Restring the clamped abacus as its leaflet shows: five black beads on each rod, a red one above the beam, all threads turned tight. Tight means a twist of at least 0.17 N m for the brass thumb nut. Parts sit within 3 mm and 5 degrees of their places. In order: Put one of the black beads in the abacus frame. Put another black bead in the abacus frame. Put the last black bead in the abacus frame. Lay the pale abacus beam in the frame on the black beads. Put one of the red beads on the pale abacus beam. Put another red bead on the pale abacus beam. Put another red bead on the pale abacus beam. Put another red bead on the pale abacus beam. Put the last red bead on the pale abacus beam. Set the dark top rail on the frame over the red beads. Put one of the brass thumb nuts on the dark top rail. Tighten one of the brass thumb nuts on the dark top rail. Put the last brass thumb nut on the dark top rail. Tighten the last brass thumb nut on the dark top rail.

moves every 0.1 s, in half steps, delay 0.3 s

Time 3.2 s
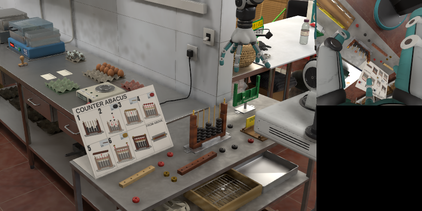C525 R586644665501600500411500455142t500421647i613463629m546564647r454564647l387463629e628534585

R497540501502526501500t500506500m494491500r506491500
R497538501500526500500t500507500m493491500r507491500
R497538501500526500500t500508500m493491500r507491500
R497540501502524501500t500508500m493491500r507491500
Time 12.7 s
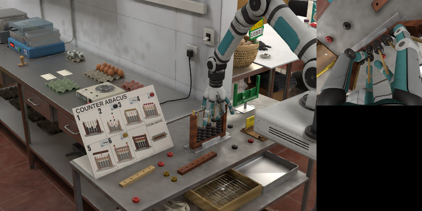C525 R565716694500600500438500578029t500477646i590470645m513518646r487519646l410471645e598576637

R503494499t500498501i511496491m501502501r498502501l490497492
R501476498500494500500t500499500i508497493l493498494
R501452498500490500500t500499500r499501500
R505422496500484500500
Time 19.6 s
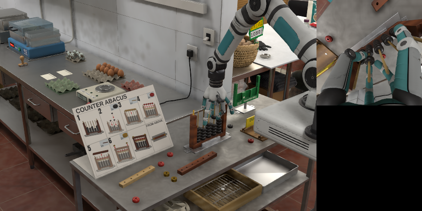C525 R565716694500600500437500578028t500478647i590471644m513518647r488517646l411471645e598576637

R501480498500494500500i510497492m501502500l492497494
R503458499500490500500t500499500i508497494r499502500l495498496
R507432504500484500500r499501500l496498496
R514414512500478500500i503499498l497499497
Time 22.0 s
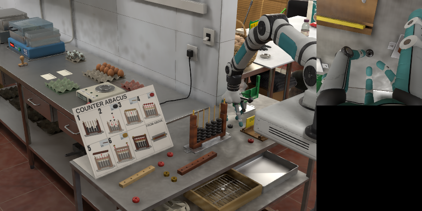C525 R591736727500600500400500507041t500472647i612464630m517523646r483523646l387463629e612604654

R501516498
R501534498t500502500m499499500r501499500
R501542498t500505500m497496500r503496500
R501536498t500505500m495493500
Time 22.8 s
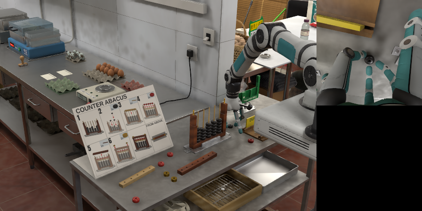C525 R591745727500600499400500506033t500476647i612464630m514520647r485520647l387463629e611612655

Rt500506497i499500501m497495498r503496498l502501502
Rt500509495i495502504m495493496r505494496l506502505
R501496498t500509495i493503506m495493496l507502506
R501478498500504500500t500509496i494502505m495493496r505494496l506502505
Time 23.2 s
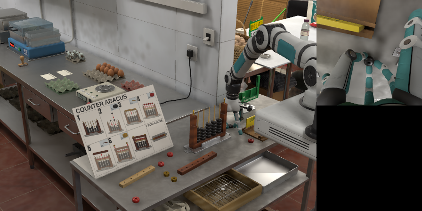C525 R591746727500600499400500506025t500480647i612464630m512517647r488517647l387463629e611613656

R501454498500510500500i494502505l506502505
R501426498502516501500i494502505l506502505
R501408498500520500500i494502504l506502504
R501396498500520500500
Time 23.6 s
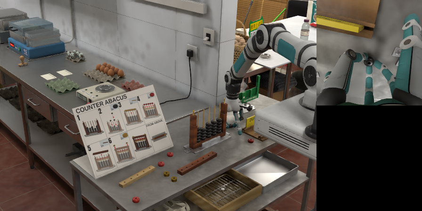C525 R591744727500600499400500507023t500481646i606466635m511516646r488516646l394466635e611612655

R501396498500522500500
R501394498498522499500i497501502l505501503
R499394497498522499500i495501503l506502503
R498394496500522500500
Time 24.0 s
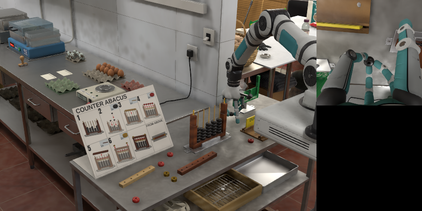C525 R591726727500600500402500520023t500481646i599468641m511516646r488516646l401468640e612596652

R494398491500522500500i498501501l504501502
R477410473497522501500i499501500r505495497l504501502
R458430451497522501500
R441458434500524500500i498501501
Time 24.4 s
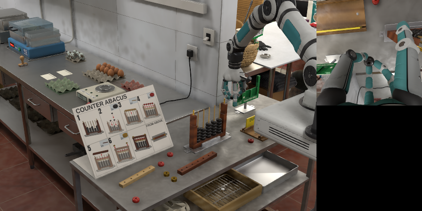C525 R591704727500600501407500536023t500481646i595469643m511516646r488516646l407470643e614581647

R433480424500524500500i496501502
R431498420498522499500
R431506423500522500500
R431510423499522502500
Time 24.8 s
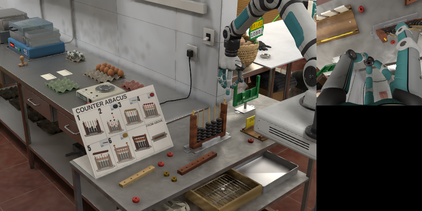C525 R582689717500600500415500552023t500481646i593470643m511516646r488516646l410471645e611568638

R434510422499522502500
R434508425500522500500
R438508427500520500500
R449506442499516502500
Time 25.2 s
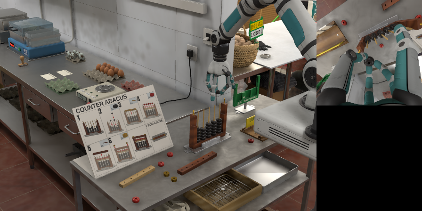C525 R567690700500600500425500566023t500481646i590471645m511516646r488516646l410471645e604563630

R466504458499512502500
R483500479
hold
hold
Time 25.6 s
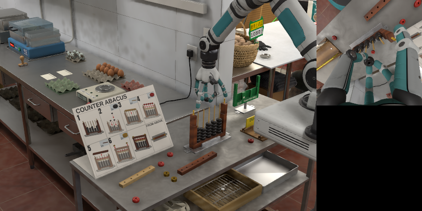C525 R554692685500600500435500576023t500481646i590471645m511516646r488516646l410471645e598561623

hold
R504518498
R504534498
R504538498
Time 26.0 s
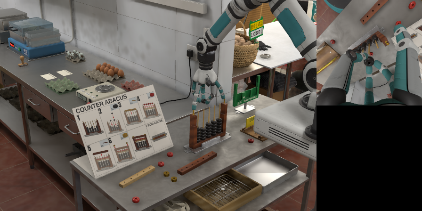C525 R551692683500600500437500578023t500481646i590471645m511516646r488516646l410471645e597560622

R503532499
R503532499
R503538499t500506497m496494497r504496498
R503548499t500502499m499498499r501499499
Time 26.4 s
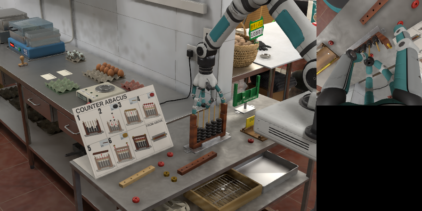C525 R551698683500600500437500578023t500481646i590471645m511516646r488516646l410471645e595563624

R503556499t500499500m500501500r499500500
R503554499
R504546498t500499500m501501500r500501500
R503526499t500499500r500501500
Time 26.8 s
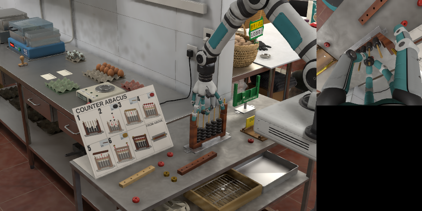C525 R551707683500600500437500578023t500481646i590471645m512516646r488516646l410471645e593569628

Rt500497500m502502500r499503500
Rt500494500i508497496m503504500r497505500l492498496
Rt500494500i513496492m503504500r497504500l487496492
Ri513496492l485495491
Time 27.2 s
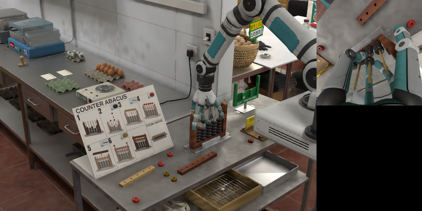C525 R552717683500600500437500578027t500480646i590471645m513518647r487517646l410471645e590575631

Ri512496491l487496491
R503488499t500498500i511496491m501502500r499501500l490497492
R503468499i509497493r499501500
R501444496t500499500m501501500
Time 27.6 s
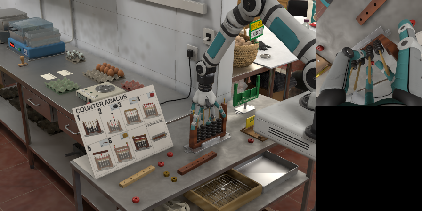C525 R552717683500600500437500578037t500473646i600468639m515521647r484521646l399467639e590575631

R494420491l498499498
R482410481i501500499
R464416467
R448436451498498499500
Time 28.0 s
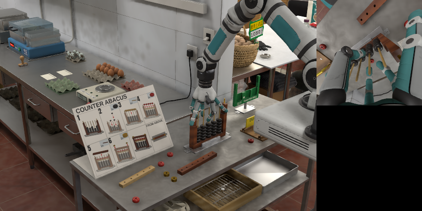C525 R551710682500600500437500578040t500472646i612464630m516523647r483522646l392465634e592570629

R433460439l496499497
R424482433500496500500
R424500430
R426512431499496502500l497499497
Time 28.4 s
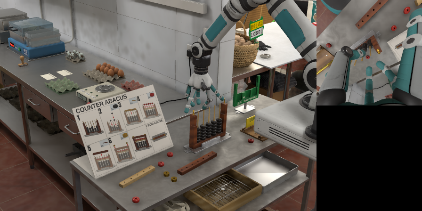C525 R544693676500600500437500578041t500472646i613464629m517523647r483523646l393465634e593561619

R427520432499496502500
R427524432499496502500
R427528432499496502500
R429530434499496502500
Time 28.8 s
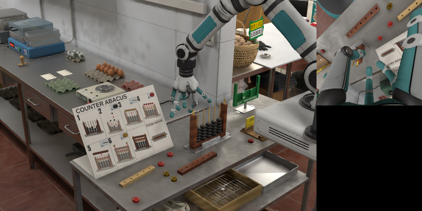C525 R527693661500600500435500576041t500472646i613464629m517523647r483523646l389464631e585561612

R429532434500496500500
R429534434500496500500
R431538435499496502500
R434542437499496502500
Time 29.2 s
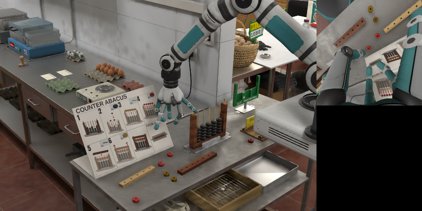C525 R511699646500600500433500574041t500472646i613464629m517523647r483523646l388464629e575567607

R434548440499496502500
R438554442501496503500
R443564445501496503500
R452572453499496502500
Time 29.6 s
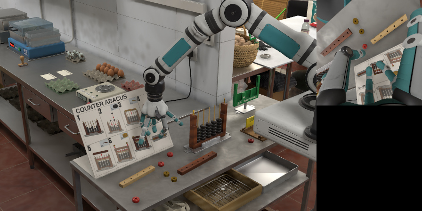C525 R495708632501600500431501572041t500472646i613464629m517523647r483523646l388464629e565577601

R461582465
R475578476
R490564486501500503500
R498540496
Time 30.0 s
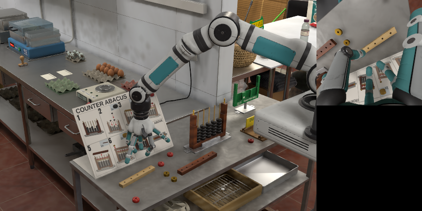C525 R482722620501600500429501570041t500472646i613464629m517523647r483523646l388464629e556592596

R503516499
R503502499
hold
hold
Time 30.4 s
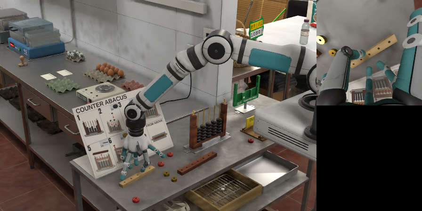C525 R478736616500600500428501570041t500472646i613464629m517523647r483523646l388464629e552605595

R502516501
R501534503t500501500m499499500r501499500
R501542503t500505500m497496500r503496500
R502536501t500508500r505494500
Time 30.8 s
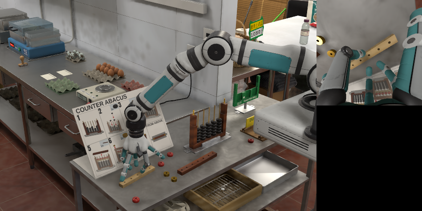C525 R478737616500600500428500570041t500472646i613464629m517523647r483523646l388464629e552606595

R503520499t500505500m497496500r503496500
R503504499t500505500m497496500r503496500
Rt500504500m497496500r502497500
Rt500504498i499500501m498497498r502497498
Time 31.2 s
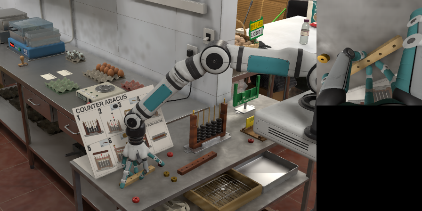C525 R478746617500600500429500570031t500477646i613464629m514520647r486518647l388464629e551614596

Rt500511493i495501504m494492494r506491494l504501504
Rt500518489i494502505m491487491r510486491l506502505
Rt500518489i494502505r509486491l506502505
Rt500518489i494502505m494487493l506502505
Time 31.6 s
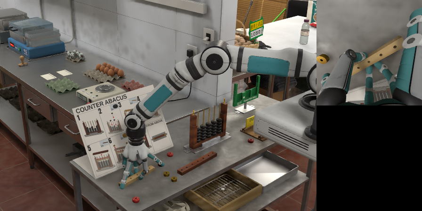C525 R478746617500600500428500570025t500480646i613464629m512517646r488517646l388464629e551614596

Rt500519489i494502505m497487494r503486493l506502505
Ri494502504m498487494l506502505
Rt500519488i494502504r502485493l506502504
R503496499i494502504m499487494
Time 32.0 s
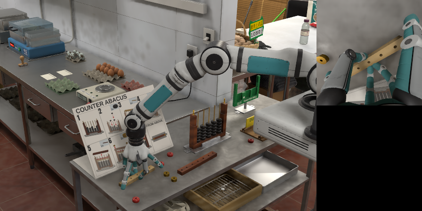C525 R478746617500600500428500570019t500481645i605466636m507515644r493515644l395466636e551614596

Ri493502504r501484493
Ri493502504m500486494l504501502
Ri494502503l505502503
Ri495502502r501484492l505502503
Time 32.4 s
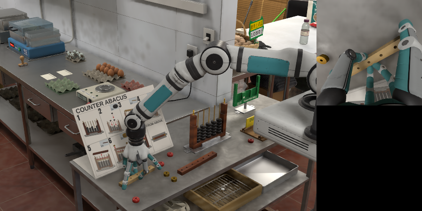C525 R478746617500600500428500570019t500481645i598468641m507515644r493515645l402468641e551614596

R503486499
R503464499i498501501m501486494r500484492l503501501
R503436499
R504414501r499483492l502500501
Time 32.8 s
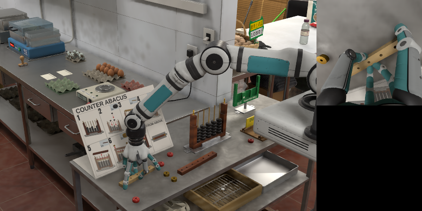C525 R478746617500600500428500570019t500481645i590471644m508515644r492515645l406470643e551614596

R504398501m502486494r498484493l502501501
R508392503
R515394510
R526398522m503486495r497484493
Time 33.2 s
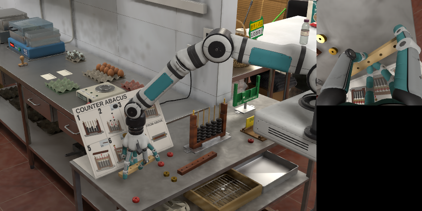C525 R478731617499600500428500570019t500480646i589471645m508514644r492514644l409470644e552604595

R540406534
R553416543501502498500
R564430552499504497500t500521488m505486495r497484493
R569442558498504499500
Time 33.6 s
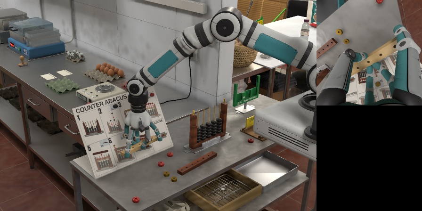C525 R481709620499600500428500570019t500480646i589471645m508514644r492514644l410471645e558586595

R573454563500504500500r496484493
R578464566
R580472568501504498500t500522487m505487496r495484494
R580476568
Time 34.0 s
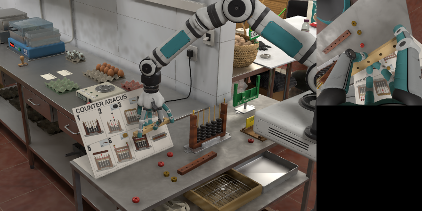C525 R495695632499600500430500572019t500480646i589471645m509514644r492514644l410471645e568571599

R582480569500504500500
R582482571500504500500t500522486m506486495r495484494
R582484571
R582484569501504498500
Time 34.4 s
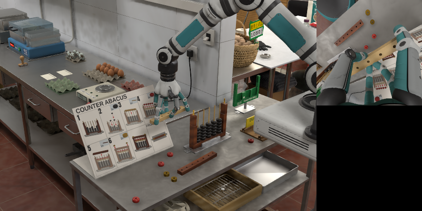C525 R511690647500600500432500573020t500479646i589471645m509514645r491513644l410471645e578563605

R582486569
R582486569500504500500
R583490570500504500500
R583494570501504498500m506487495r494484494
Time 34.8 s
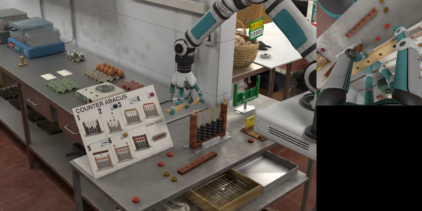C525 R529687663500600500434500575020t500479646i589471645m510514645r490513645l410471645e587559611

R582500569501504498500
R578508566
R564520555500502500500
R543530536500502500500
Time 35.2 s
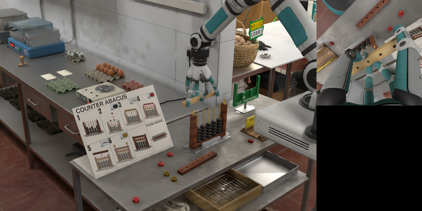C525 R546685678500600500436500577020t500479646i589471645m511514645r490513645l410471645e595557617

R524526518
R511512505
hold
hold
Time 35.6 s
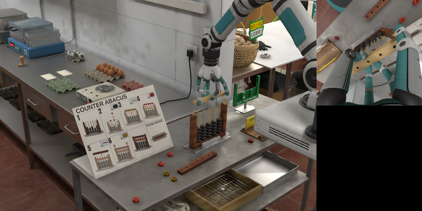C525 R557690689500600499437500578021t500480646i589471645m512514645r489513645l410471645e600560624

hold
R500514500
R500528500500498500500
R500532500
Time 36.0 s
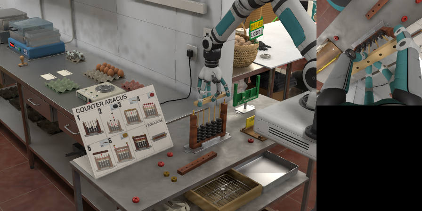C525 R558691689500600500437500578021t500480646i589471645m512514645r489513645l410471645e600561625

R500526500
R501520498
R502516497t500523485r495485494
R503514499
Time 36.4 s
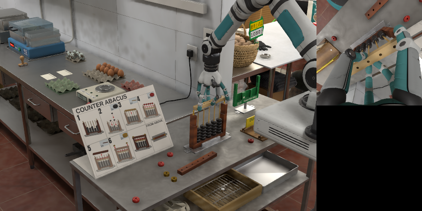C525 R558697689500600500437500577021t500480646i589471645m512514645r489513645l410471645e599564627

R503514499
hold
hold
hold
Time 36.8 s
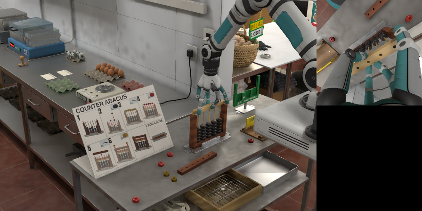C525 R557701689500600500437500577021t500480646i589471645m512514645r489514645l410471645e597566629

R503514499
R501530498
R500540500
R502538501t500517490m499493497r500490496
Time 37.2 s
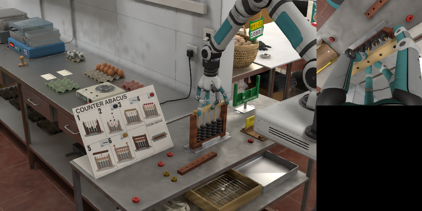C525 R557702689500600500437500577022t500480646i589471645m512514645r489514645l410471645e597567629

R503538499t500506497m501497499r499496499
R501534498t500499500m500501500r500500499
R501518498r499500500
Rm501500500r499500500
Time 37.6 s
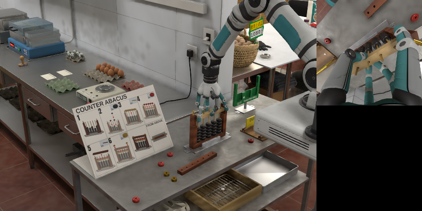C525 R557711689500600499437500577022t500480646i589471645m512515645r489514645l410471645e595571632

Rt500500499m501500500r499501500
R503498499t500498500m503502500r498502500
Rt500495500i508497496m504505500r495506500l492497496
Rt500494501i515495491m504506501l485495491
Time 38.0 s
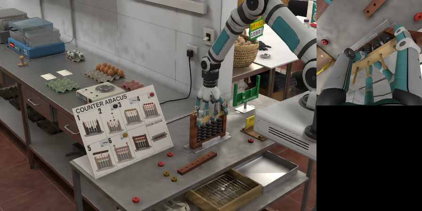C525 R557714689500600500437500577025t500478646i589471645m512516645r488515646l410471645e594574634

Rt500497500i516495490m502505501r497505501l483494488
Rt500499500i514495490l488496491
Ri509497493l490497492
Ri507498494l495498496
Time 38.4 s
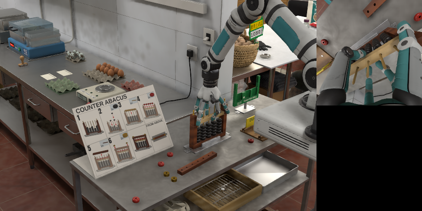C525 R557715689500600500437500577037t500472646i599468640m516521646r484520646l401468640e594574634

Rl496498497
Rl498499498
hold
hold
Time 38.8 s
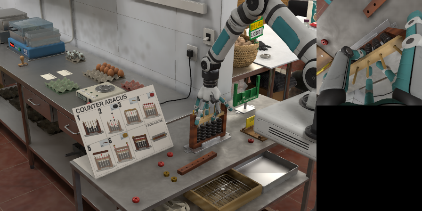C525 R557714689500600500437500577039t500472646i611464631m516522646r484522646l389464631e594574634

R503478499t500502500m499498500r501499500
R506452499t500504499i499500501m498497499r502497499l497499497
R516426498t500501500i501500500m500500501r501500500l496499496
R531412497t500502499m499499499r501499499
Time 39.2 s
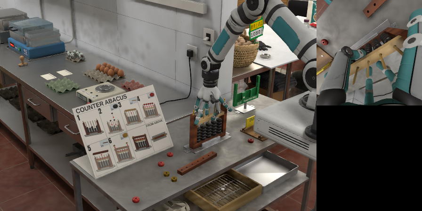C525 R557714689500600500437500577039t500472646i612464629m516522646r484522646l391464633e594574634

R559420498500504500500t500509496i496501503m495494497r505494497l498500498
R583444498500510500500t500501500i499500500m499499500r500499500l496499496
R598482498498516499500t500504498i500499500m497496498r503496498l498499498
R604512499498518499500t500495503i505498495m502503502r498503502l498499498
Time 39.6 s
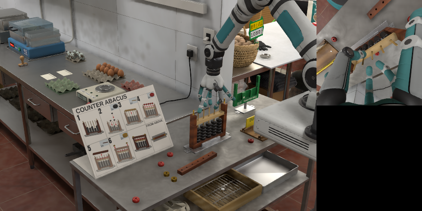C525 R562698689500600500437500577034t500475645i612464630m515520646r485521646l391465633e599565629

R602536498500520500500i503499497l498499498
R598548498500520500500i504499496
R590560498501520498500i503499498
R582570497501520498500i503499498
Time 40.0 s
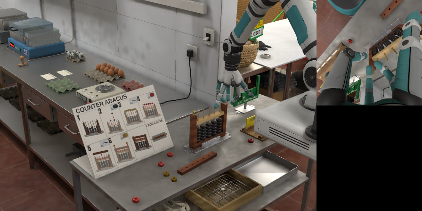C525 R583696689500600500446500584029t500477645i610464632m513518645r487518645l392465634e609558627

R567582497500514500500i503499497
R554590498500508500500
R540596498
R527594499i502499498
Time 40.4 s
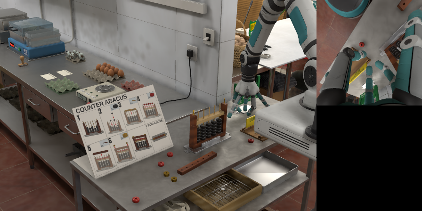C525 R601710689499600500459500591034t500475647i612464630m515520646r485520646l393465634e616562633

R514576497
R507554497
R504528498i501500499
hold
